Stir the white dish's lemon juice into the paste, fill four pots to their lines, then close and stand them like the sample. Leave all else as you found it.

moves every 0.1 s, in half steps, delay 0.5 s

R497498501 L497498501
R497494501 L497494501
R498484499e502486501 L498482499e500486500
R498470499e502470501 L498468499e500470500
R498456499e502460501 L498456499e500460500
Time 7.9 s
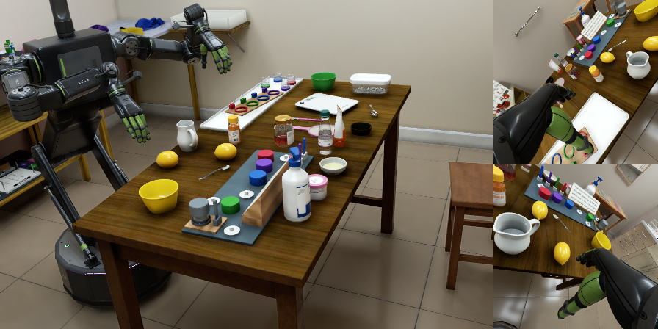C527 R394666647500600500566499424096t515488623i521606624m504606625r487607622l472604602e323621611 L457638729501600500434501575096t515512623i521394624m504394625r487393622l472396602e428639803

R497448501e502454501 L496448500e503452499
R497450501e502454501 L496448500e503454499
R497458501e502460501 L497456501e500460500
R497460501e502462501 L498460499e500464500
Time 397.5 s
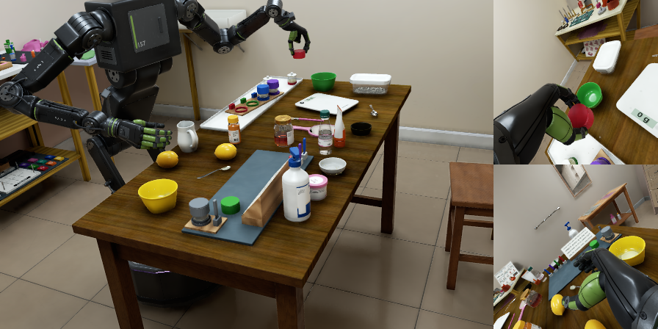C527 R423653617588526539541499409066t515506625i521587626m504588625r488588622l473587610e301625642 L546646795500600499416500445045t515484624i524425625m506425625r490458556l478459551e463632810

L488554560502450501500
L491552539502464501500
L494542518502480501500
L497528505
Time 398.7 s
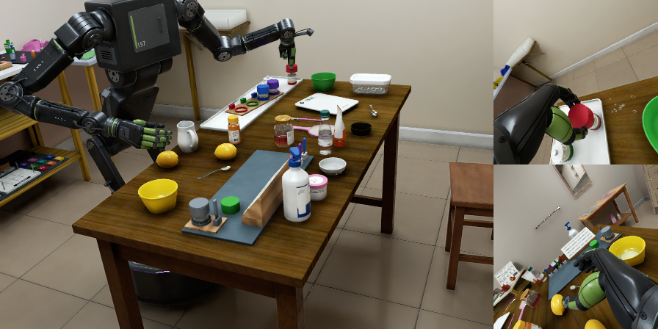C527 R423653617588526539541499409066t515506625i521587626m504588625r488588622l473587610e301625642 L540671830500600500493500400045t515484624i524425625m506425625r490458556l478459551e463639803

L499498495
L500498493
hold
hold
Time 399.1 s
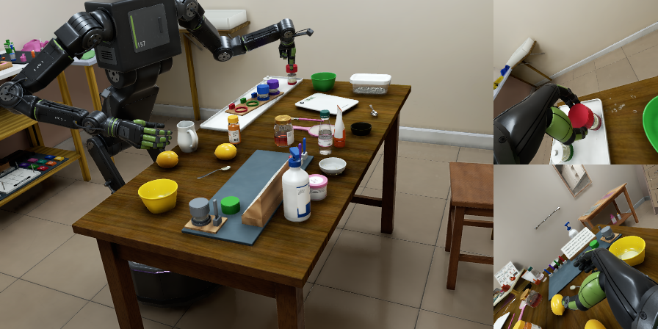C527 R423653617588526539541499409066t515506625i521587626m504588625r488588622l473587610e301625642 L540671830500600500493500400045t515484624i524425625m506425625r490458556l478459551e463639803

hold
hold
hold
L501500498
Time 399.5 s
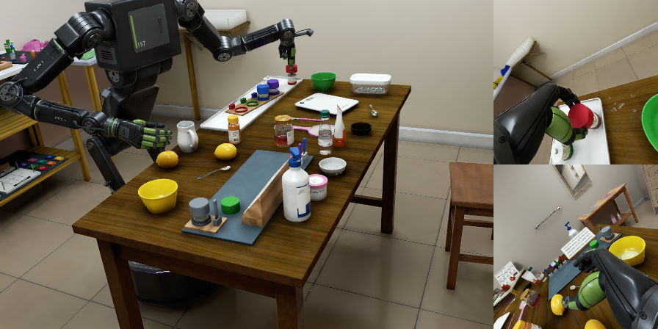C527 R423653617588526539541499409066t515506625i521587626m504588625r488588622l473587610e301625642 L540671829500600500493500400045t515484624i524425625m506425625r490458556l478459551e463639803

L501506498t504465490r500499499l500499500
L502508497
L502510497
L502510497
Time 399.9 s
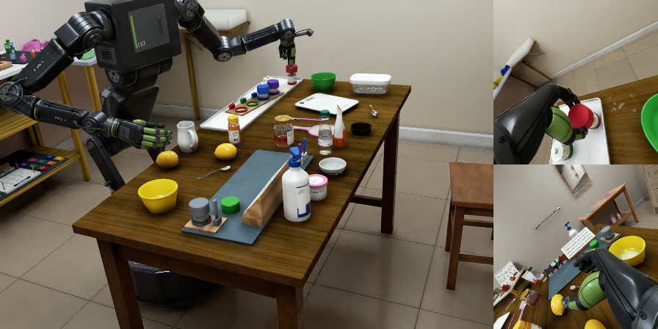C527 R423653617588526539541499409066t515506625i521587626m504588625r488588622l473587610e301625642 L540671829500600500493500400045t515484624i524425625m506425625r490458556l478459551e463639803

L501508498
L497508501
L496508502
L495508504
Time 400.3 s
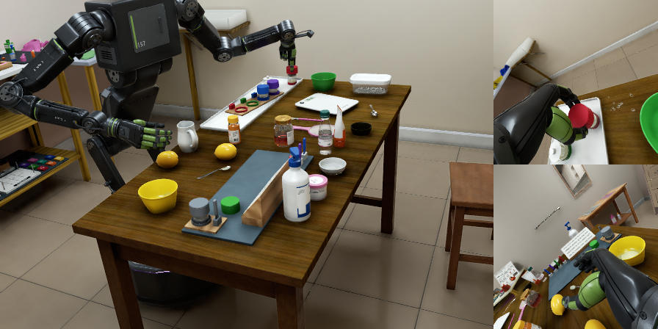C527 R423653617588526539541499409066t515506625i521587626m504588625r488588622l473587610e301625642 L540672829500600500493500400045t516484624i524424625m506425625r490457556l478458551e463639803

L497508501
L498510499
L501510498
L501508498
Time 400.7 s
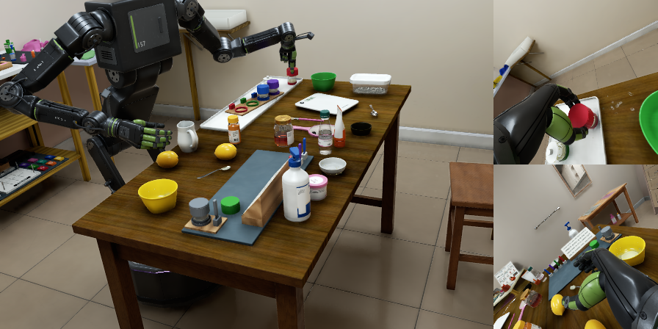C527 R423653617588526539541499409066t515506625i521587626m504588625r488588622l473587610e301625642 L540674829500600500493500400045t516484624i524424625m506425625r490457556l478458551e463640802

L499498497
hold
hold
hold
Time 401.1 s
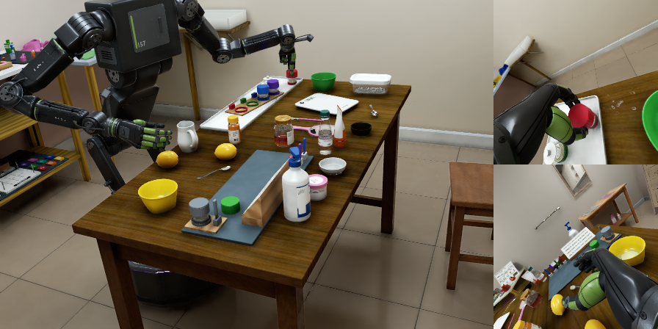C527 R423653617588526539541499409066t515506625i521587626m504588625r488588622l473587610e301625642 L540677829500600500493500400045t516484624i524425625m506425625r490457556l478458551e462640802

hold
hold
hold
hold
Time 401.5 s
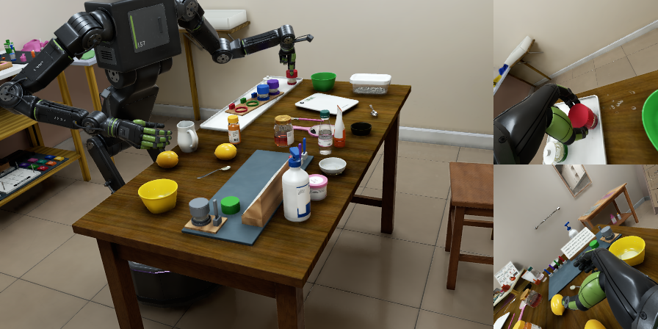C527 R423653617588526539541499409066t515506625i521587626m504588625r488588622l473587610e301625642 L540677829500600500493500400045t516484624i524425625m506425625r490457556l478458551e462641802

Lt502465490
L501500498500508500500
L500506500500530500500
L500510500498556499500
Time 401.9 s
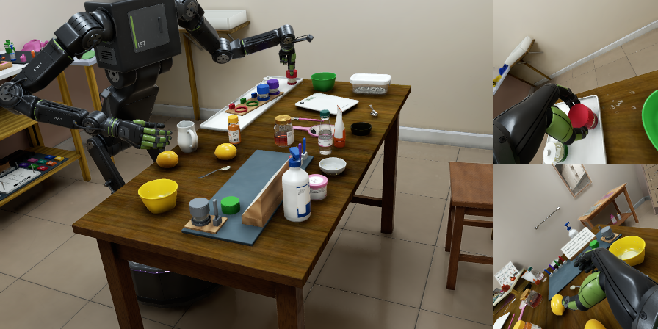C527 R423653617588526539541499409066t515506625i521587626m504588625r488588622l473587610e301625642 L540677829500600500493500400045t516484624i524425625m506425625r490457556l478458551e462641802

L499512497498578499500
L499514497497590501500t503463489i498520495m500519494
L499514497497596501500
L499516497497598501500
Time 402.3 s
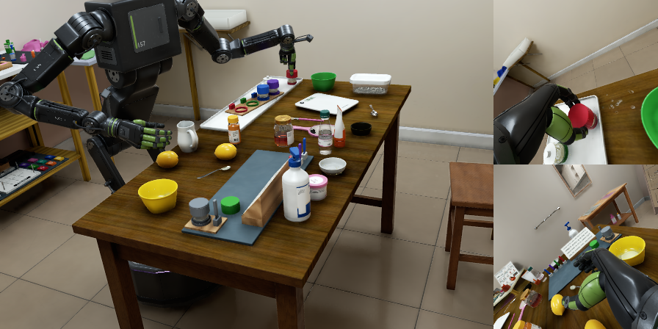C527 R423653617588526539541499409066t515506625i521587626m504588625r488588622l473587610e301625642 L540677829500600500488500401045t516484624i524424625m506425625r490457556l478458551e461641802

L498516496499598502500
L497516498499598502500
L496518500497598501500
L496518500497596501500
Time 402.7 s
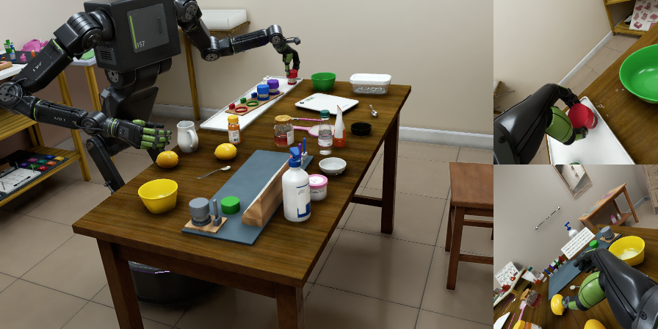C527 R423653617588526539541499409066t515506625i521587626m504588625r488588622l473587610e301625642 L540677830500600500443500418045t516484624i524425625m506425625r490457556l478458551e449639809

L496516500499596502500
L497518501499596502500
L497518501499598502500
L496516500499594502500
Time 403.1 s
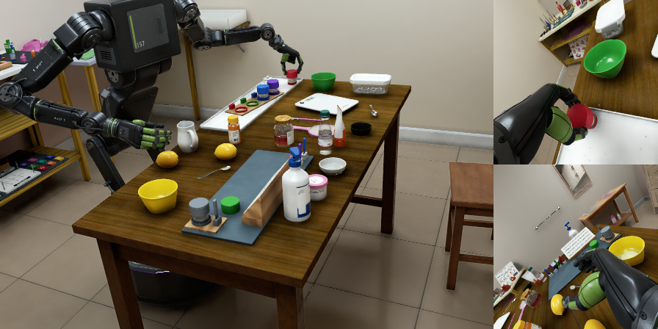C527 R423653617588526539541499409066t515506625i521587626m504588625r488588622l473587610e301625642 L540678829500600501401500486045t515484624i524425625m506425625r490457556l478458551e441630820

L497516501499582502500
L497514501499562502500
L496514502499534502500
hold
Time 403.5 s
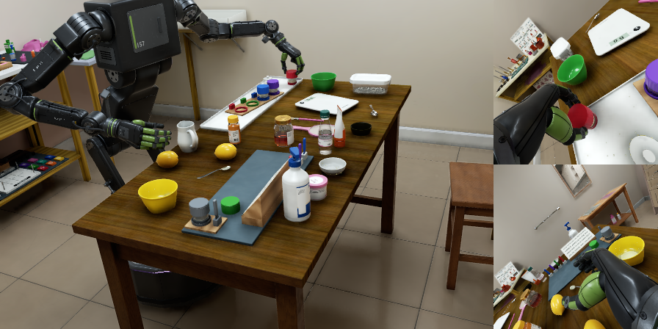C527 R423653617588526539541499409066t515506625i521587626m504588625r488588622l473587610e301625642 L540678829501600500415500553045t515485624i524425625m506425625r490457556l478458551e449622823

hold
hold
hold
hold
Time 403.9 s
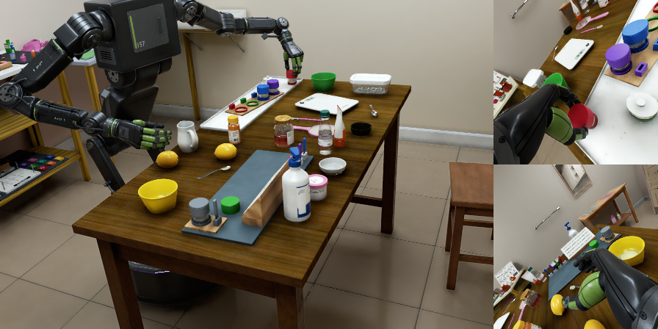C527 R423653617588526539541499409066t515506625i521587626m504588625r488588622l473587610e301625642 L540678829501600500454501589045t516485624i524425625m506426625r490457556l478458551e468616819

hold
hold
hold
hold
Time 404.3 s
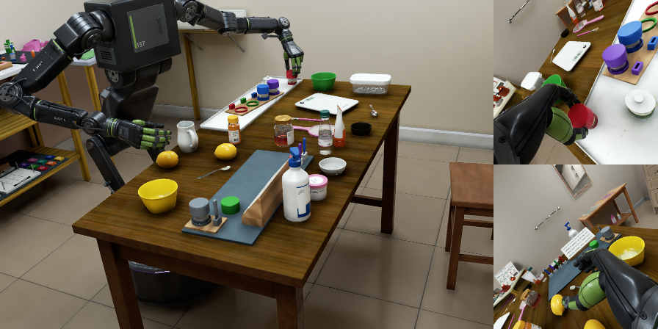C527 R423653617588526539541499409066t515506625i521587626m504588625r488588622l473587610e301625642 L540678829501600499456501590045t516485624i524425625m506426625r490457556l478458551e470615818

hold
hold
L496500500
L496488500501496503500
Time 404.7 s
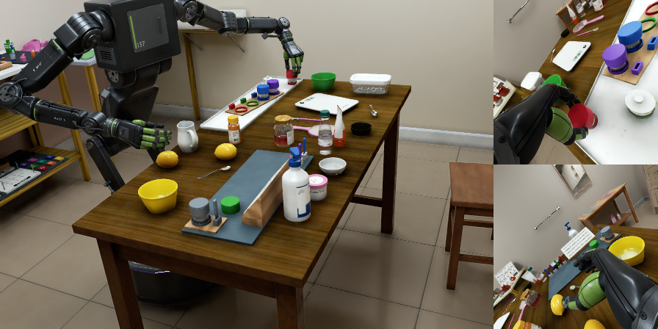C527 R423653617588526539541499409066t515506625i521587626m504588625r488588622l473587610e301625642 L540678829501600500456501590045t516485624i524425625m506426625r490457556l478458551e470615818

L498488499501470503500
L501490498500442500500
L497494498500418500500
L497496498501404498500
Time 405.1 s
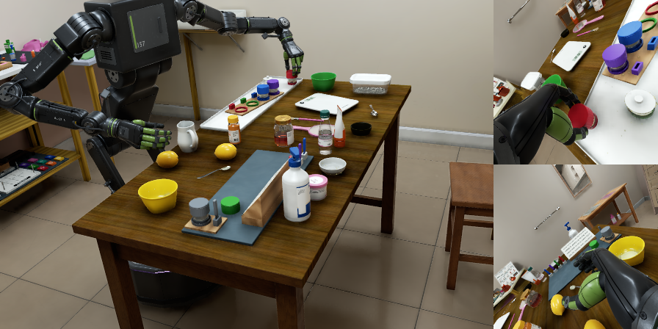C527 R423653617588526539541499409066t515506625i521587626m504588625r488588622l473587610e301625642 L540678829501600500456501590045t516485624i524425625m506426625r490457556l478458551e470615818

L500496496501400498500e418554490
L503496495500402500500e446580457
L505498496500402500500e469576450
L502498497502402501500
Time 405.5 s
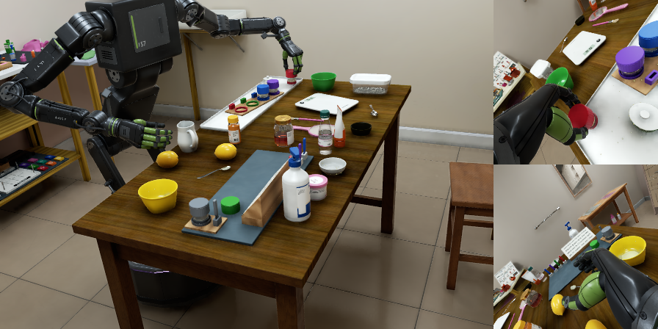C527 R423653617588526539541499409066t515506625i521587626m504588625r488588622l473587610e301625642 L540677829499600500432500573045t516485624i524425625m506426625r490457556l478458551e461618821

L500498496502400501500
L502498497502394501500
L502500497502390501500
L502498497502388501500
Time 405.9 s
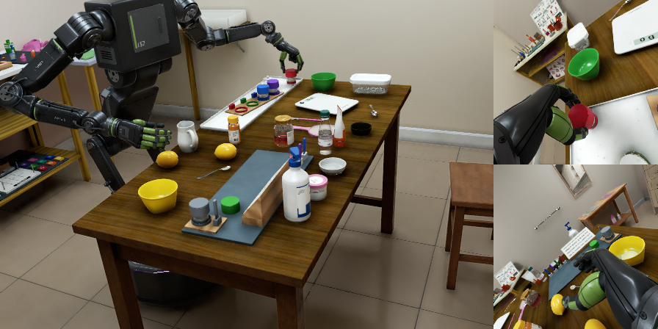C527 R423653617588526539541499409066t515506625i521587626m504588625r488588622l473587610e301625642 L540676829500600500402500518045t516485624i524425625m506426625r490457556l478458551e444630819

L502498497501392503500
L502498497501408503500
L502500497502430504500
L499508497502462504500
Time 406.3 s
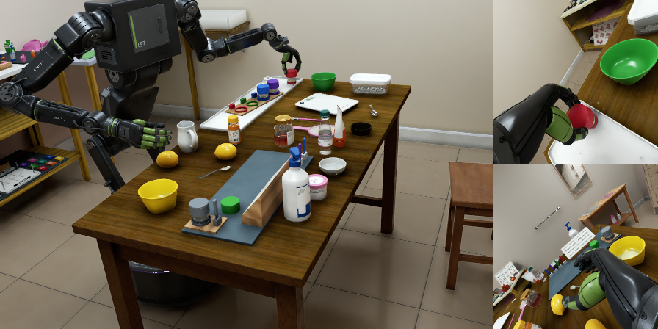C527 R423653617588526539541499409066t515506625i521587626m504588625r488588622l473587610e301625642 L540676830501600499422500438045t516485624i524425625m506426625r490457556l478458551e444640810

L498514499501488503500
L498510499
hold
hold
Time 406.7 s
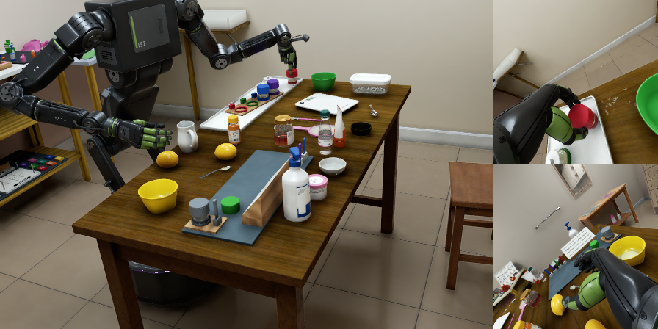C527 R423653617588526539541499409066t515506625i521587626m504588625r488588622l473587610e301625642 L540676829501600499477500403045t516485624i524425625m506426625r490457556l478458551e459646797

hold
hold
hold
hold
